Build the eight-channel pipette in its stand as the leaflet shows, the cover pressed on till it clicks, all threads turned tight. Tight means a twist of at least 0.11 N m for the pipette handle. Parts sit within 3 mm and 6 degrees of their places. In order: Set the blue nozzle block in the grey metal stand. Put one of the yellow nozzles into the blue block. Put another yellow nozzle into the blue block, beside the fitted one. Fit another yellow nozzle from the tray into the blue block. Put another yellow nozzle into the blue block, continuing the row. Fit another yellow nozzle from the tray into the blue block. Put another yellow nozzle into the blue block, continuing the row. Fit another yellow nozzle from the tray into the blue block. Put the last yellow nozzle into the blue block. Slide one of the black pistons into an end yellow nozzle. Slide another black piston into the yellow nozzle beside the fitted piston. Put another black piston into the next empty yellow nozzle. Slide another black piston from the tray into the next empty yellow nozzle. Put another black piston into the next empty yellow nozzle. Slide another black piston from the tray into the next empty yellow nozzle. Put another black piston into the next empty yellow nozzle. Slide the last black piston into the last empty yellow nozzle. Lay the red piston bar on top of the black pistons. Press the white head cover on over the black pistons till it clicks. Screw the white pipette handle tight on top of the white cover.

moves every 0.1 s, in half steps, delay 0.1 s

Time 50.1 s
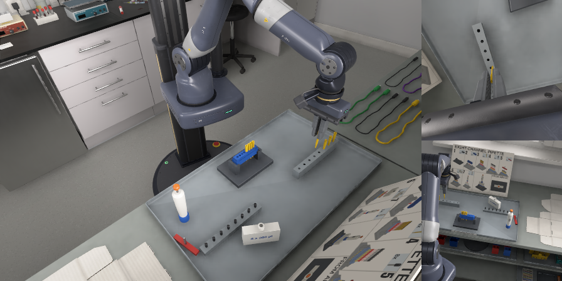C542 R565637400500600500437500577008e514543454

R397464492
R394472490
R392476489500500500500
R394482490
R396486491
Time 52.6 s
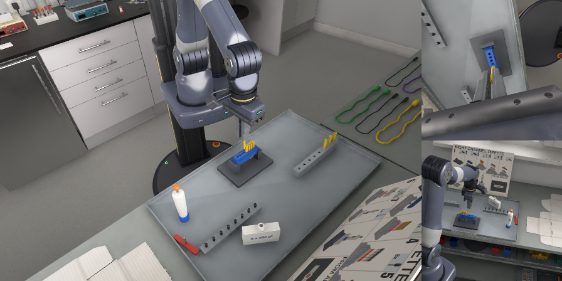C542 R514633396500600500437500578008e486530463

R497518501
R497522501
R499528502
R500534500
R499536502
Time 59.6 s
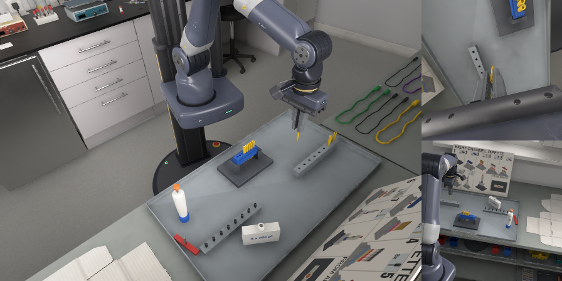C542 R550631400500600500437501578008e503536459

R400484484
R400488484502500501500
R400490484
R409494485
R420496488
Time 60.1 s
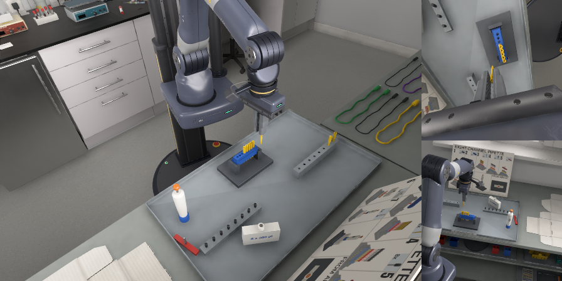C542 R523627395501600500437500578008e490531463

R436502491
R454506494
R474508495
R487510498
hold
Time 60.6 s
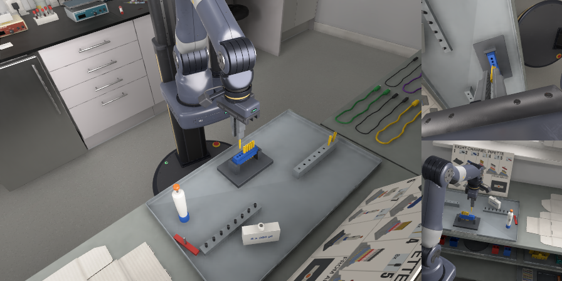C542 R510629393500600500437500578008e485530463

hold
R500500500
hold
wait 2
R509506508
R516516515
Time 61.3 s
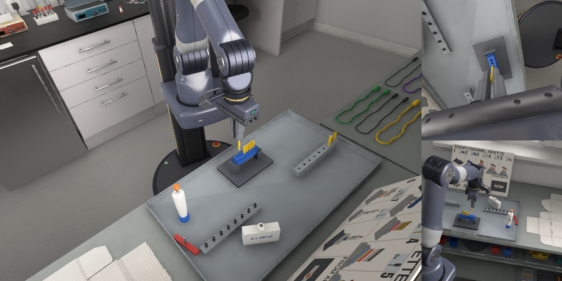C542 R510630393500600500437500578008e485530463

R512522510
R502524504
R497522501
R499518502
R499522502
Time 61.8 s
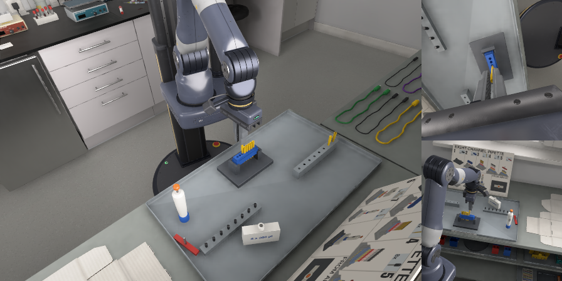C542 R512636395500600500437500578008e486531461

R500528500
R500534500
R499538502
R499530502
R499520502
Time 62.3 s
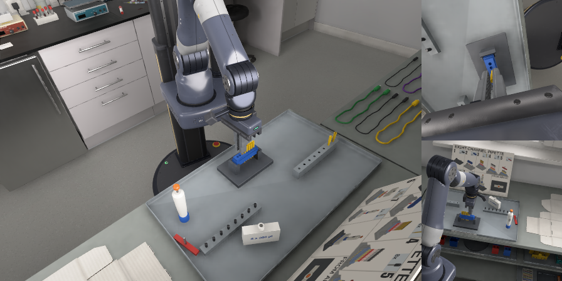C542 R512644395500600500437500578008e488533457

R499512502
R499506502
hold
hold
R500500500500500500510
hold
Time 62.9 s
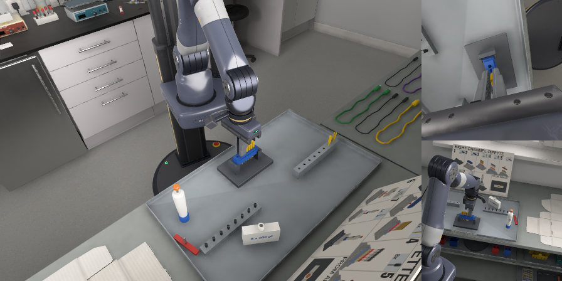C542 R512647395500600500437500578008e489533455

hold
hold
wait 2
R499484502
R503470502500500500503
R526466505
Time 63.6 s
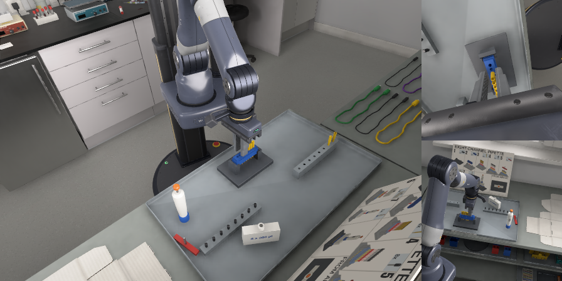C542 R512645395500600500437500578019e489533456

R553472511
R580482517
R597490521
R607496520
R607500520
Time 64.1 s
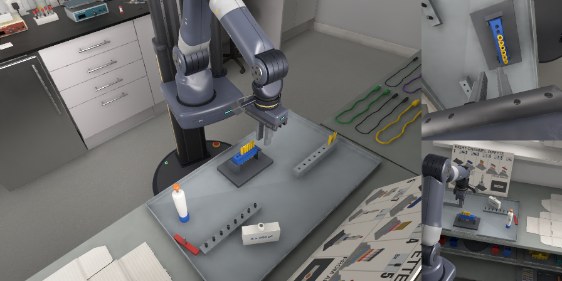C542 R532639399499600500437500578021e494533459

R604502521
R604502521
R605506522
R602508520
R595510520
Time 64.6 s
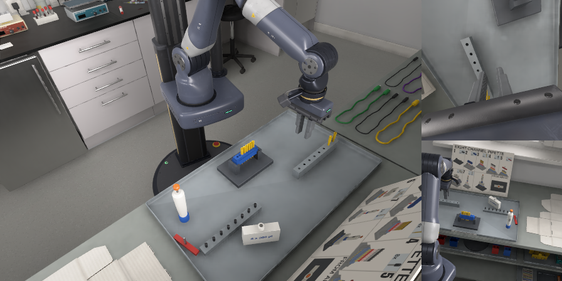C542 R564641405499600500437499578021e512541456

R584514517
R566516512
R547518509
R524518507
R508514503
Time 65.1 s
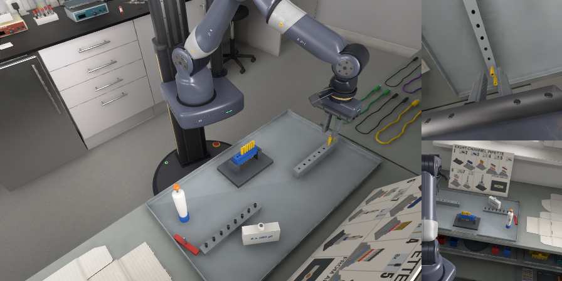C542 R580645408499600500437499578021e521547455

R500506500
hold
hold
hold
R497514501
R497530501498498499500
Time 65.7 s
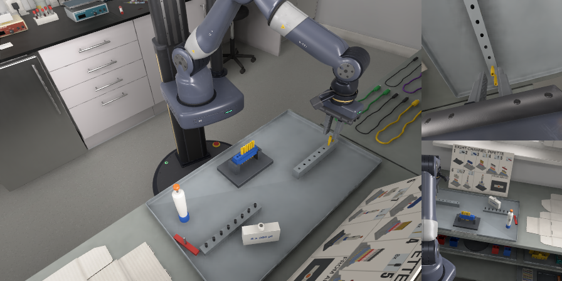C542 R581647408500600500437500578021e523548455

R497528501
R497516501
R497506501
hold
hold
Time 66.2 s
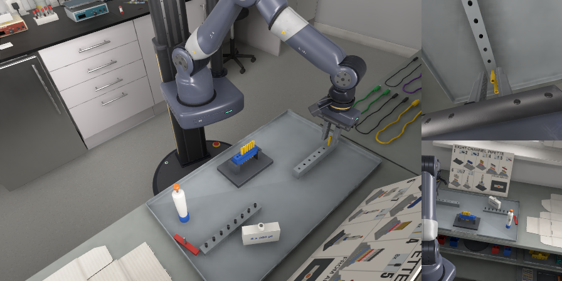C542 R581653408500600500437500577021e524550453

R499496502500500500487
hold
R497498501
hold
hold
hold
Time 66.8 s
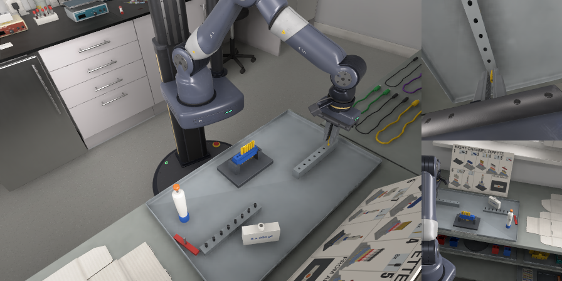C542 R581652408500600500437500577008e524550454

R497486501
R497468501
R496446499
R485434497
R453436491
R420444483500502500500
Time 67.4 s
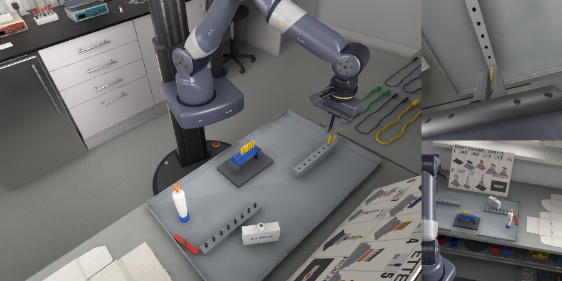C542 R580642408500600500437500577008e520546456

R401456480
R396468479
R397476478
R396478477
R393480477
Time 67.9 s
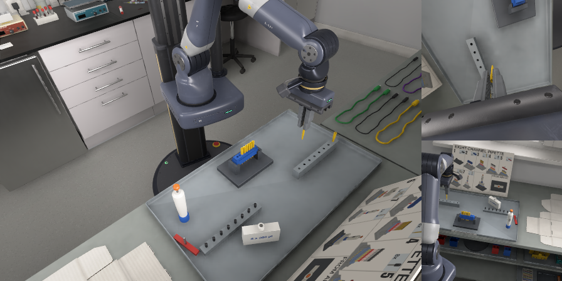C542 R555631402500600500437501578008e504536460

R393484477
R393488477
R393490477
R402492478
R414496482
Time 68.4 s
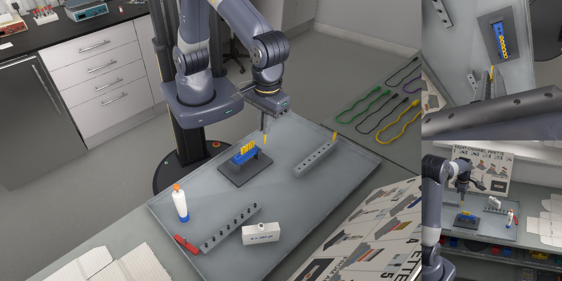C542 R525627396501600500437501578008e490531463

R428502486
R447506489
R468510493
R485512497
hold
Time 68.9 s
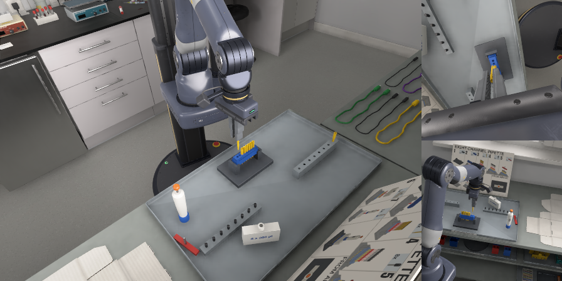C542 R508628392500600499437501578008e484530463

R498500499500502500500
hold
R499500502
hold
hold
hold
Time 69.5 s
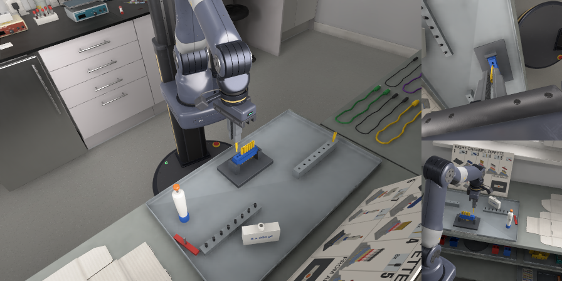C542 R508630392500600500438500578008e484530462

hold
R509508508
R517516514500498500500
R512522510
R501524506
R499522502
R500518500
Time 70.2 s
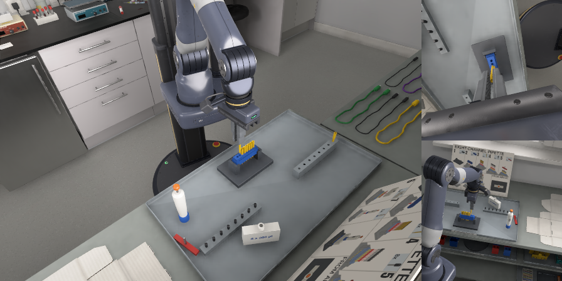C542 R510634394500600500437500578008e486530461

R500522500
R499528502
R499534502
R499536502
R499530502
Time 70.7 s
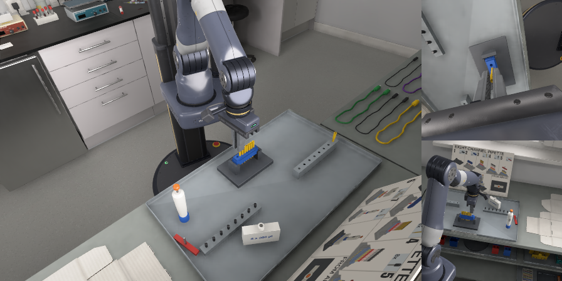C542 R510641394500600500437500578008e487532458

R499520502
R499512502
R500506500
hold
hold
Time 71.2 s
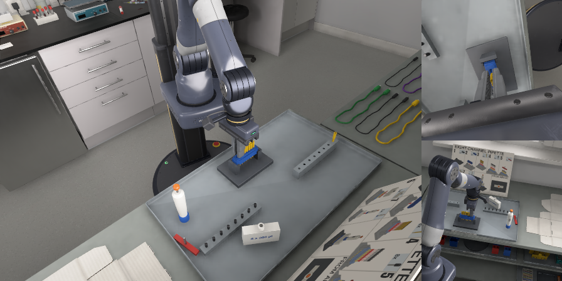C542 R510647394500600500437500578008e488534455

hold
hold
R499500502501500498509
hold
hold
hold
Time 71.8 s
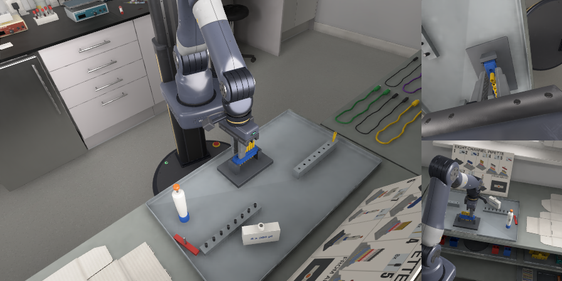C542 R510647394501600500437500578017e488534454

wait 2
R497484501
R502472501500500500504
R523468505
R547472512
R572478519
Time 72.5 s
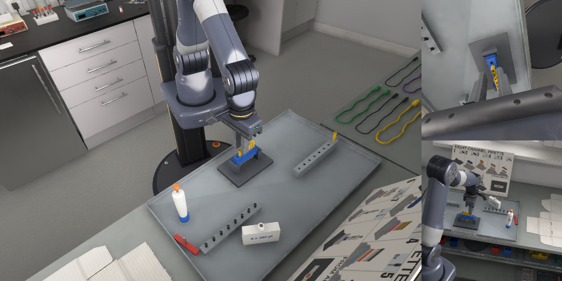C542 R514642394501600500437500578021e488533457

R590488523
R598496526500500500500
R602498527
R602498524
R601500526
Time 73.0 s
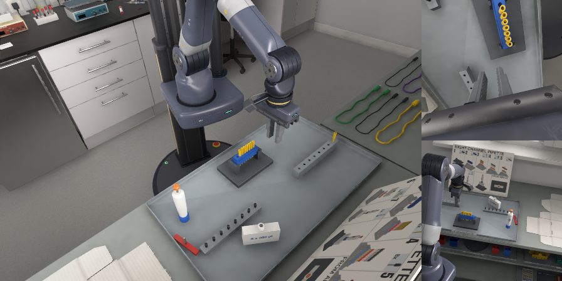C542 R540639401500600500437500578021e497534459

R599504525
R599506525
R601506526
R596508525
R588510522
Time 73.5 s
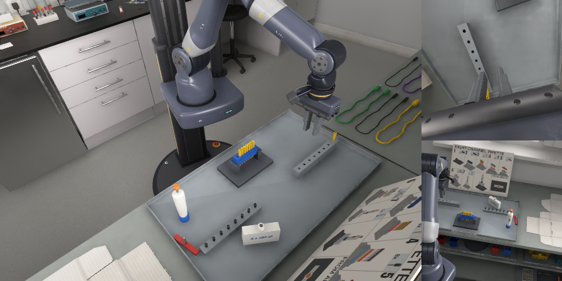C542 R568641408500600500437500578021e511540458

R578512520
R559514515
R544516510
R523516505
R508514503
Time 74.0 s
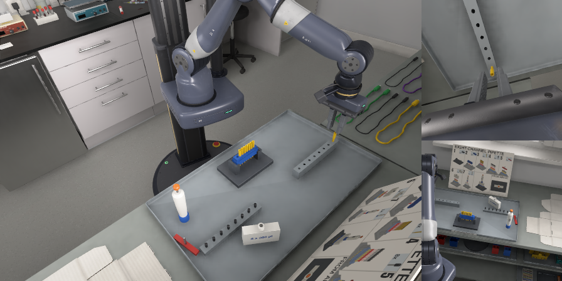C542 R585645412500600500437500578021e523548457

R499506502
hold
hold
R497516501
R497530501
R497528501
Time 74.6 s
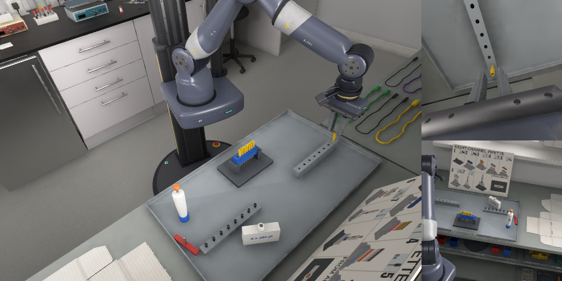C542 R586648412501600500437500578021e525549456

R497514501
R497506501
hold
hold
R497498501500500500487
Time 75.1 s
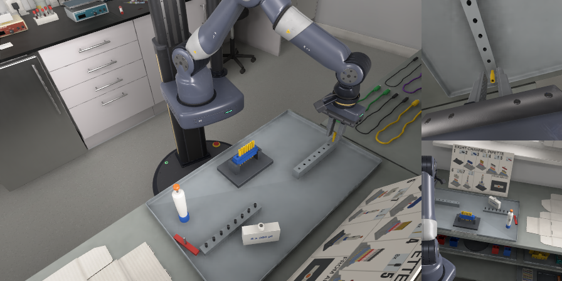C542 R586653412500600500437500578021e526551455

hold
hold
hold
hold
R497498501500500500497
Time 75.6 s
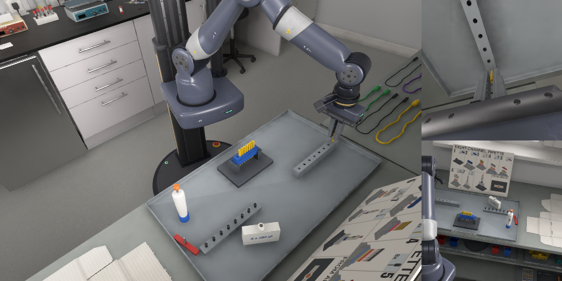C542 R586653412500600500437500578008e526551455

hold
hold
R497486501
R497470501
R496450499
R489436498
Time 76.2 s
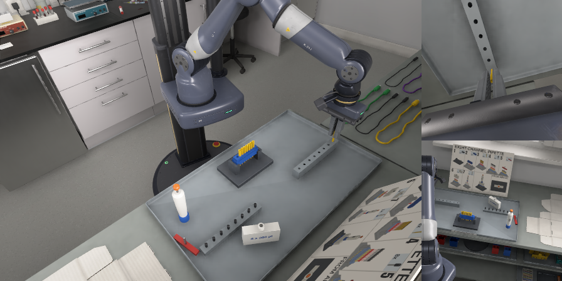C542 R586650412500600500437500578008e526550456

R459436490
R427446480
R406456476
R403468477
R401474473
